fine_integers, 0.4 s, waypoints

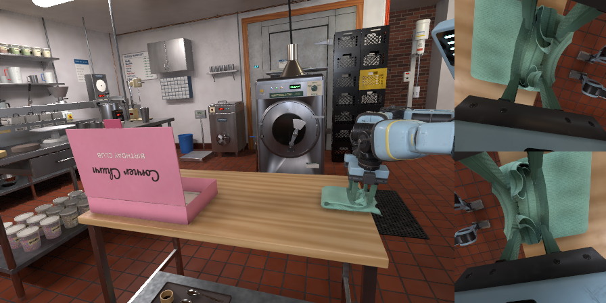R 567 -54 40, 8 15 -99, 100 2 9, 40. L 567 46 41, 9 -13 -99, -100 -3 -9, 40. Base. Camera 705 952 436, 34 -91 -24, -94 -34 -7
56712,-5386,4005,-21492,-22144,-2575,4043,56678,4644,4148,22164,-21691,2510,4032,0,0,0

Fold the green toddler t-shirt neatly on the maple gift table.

51372,-5434,3703,-21587,-22260,-2657,4043,51328,4731,3908,22177,-21710,2738,4031,-10,-1,0
